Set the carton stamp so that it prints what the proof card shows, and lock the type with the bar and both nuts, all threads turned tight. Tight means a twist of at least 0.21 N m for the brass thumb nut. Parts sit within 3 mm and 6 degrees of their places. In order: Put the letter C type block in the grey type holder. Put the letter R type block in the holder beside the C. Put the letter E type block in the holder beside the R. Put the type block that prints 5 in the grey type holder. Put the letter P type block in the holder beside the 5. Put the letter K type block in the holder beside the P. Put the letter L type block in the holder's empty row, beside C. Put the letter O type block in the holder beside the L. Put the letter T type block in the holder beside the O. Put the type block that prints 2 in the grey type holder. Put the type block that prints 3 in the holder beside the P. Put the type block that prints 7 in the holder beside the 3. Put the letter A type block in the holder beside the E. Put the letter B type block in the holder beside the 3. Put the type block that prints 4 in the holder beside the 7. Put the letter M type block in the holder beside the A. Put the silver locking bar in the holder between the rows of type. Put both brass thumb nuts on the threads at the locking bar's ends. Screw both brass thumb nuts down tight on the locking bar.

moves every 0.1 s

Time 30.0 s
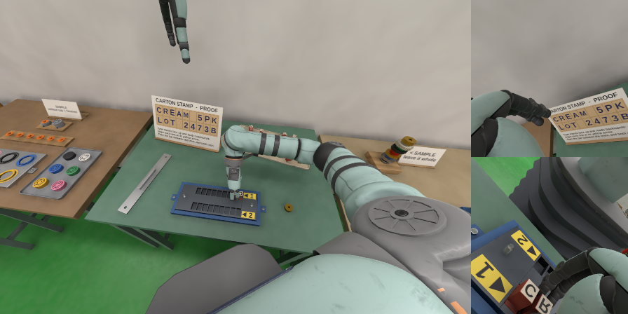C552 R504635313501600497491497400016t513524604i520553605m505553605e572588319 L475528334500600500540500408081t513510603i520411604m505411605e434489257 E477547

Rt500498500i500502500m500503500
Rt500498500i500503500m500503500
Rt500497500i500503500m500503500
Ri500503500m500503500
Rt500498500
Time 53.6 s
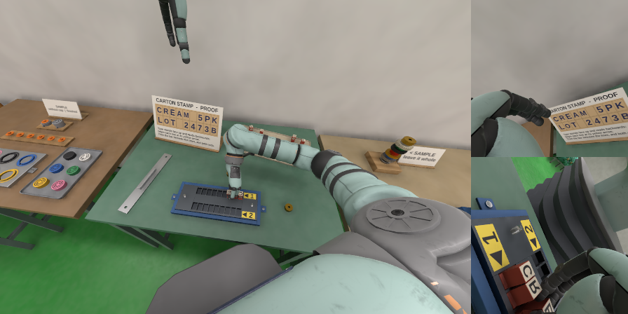C552 R500634314476597489514492401010t513527604i519548605m506551605e572594316 L475528334500600500540500408081t513510603i520411604m505411605e434489257 E477547

R501489499i500498500
R501483499
R501480499
R500487498
hold
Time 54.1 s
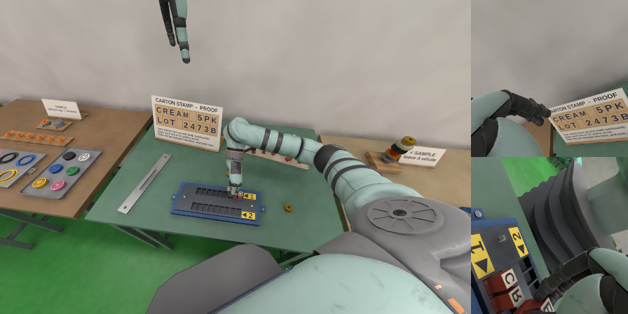C552 R500628313476596490514493401010t513527604i520548605m506551605e572590318 L475528334499600500540500408081t513510603i520411604m505411605e433489257 E477547

R499498499
hold
hold
hold
R492500494511497478500e470484516
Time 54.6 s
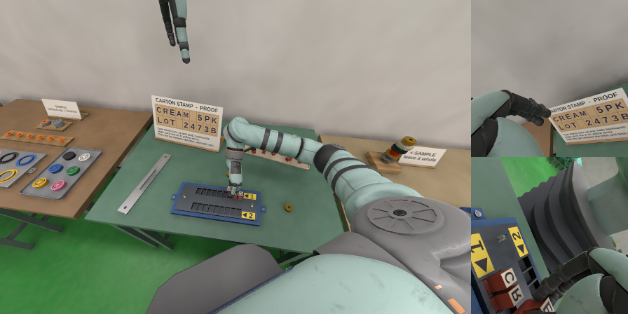C552 R500628313480598491514494401010t513527604i520548605m506551605e572590318 L475528334499600500540500408081t513510603i520411604m505411605e433489257 E477547

R486503490521495460500
R489505495517497471500
R497507499506499490500
R502506499
R503504499
